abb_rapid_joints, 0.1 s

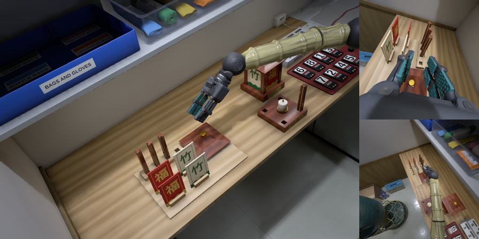R joints 96 26 87 92 118 39 -29, 801 194 1104, 9 80 -59, 99 -11 0, 35. Torso joints 648. Camera 133 641 1901, 62 -34 -71, -61 -77 -17
MoveAbsJ [95.5,25.7,87.3,91.9,117.7,39.4,-28.6], vmax, fine, tool0;
g_MoveTo 35.4;
Set_torso [648.4];

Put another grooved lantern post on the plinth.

MoveAbsJ [93.1,19.2,89.6,83.7,119.5,42.1,-34.2], vmax, fine, tool0;
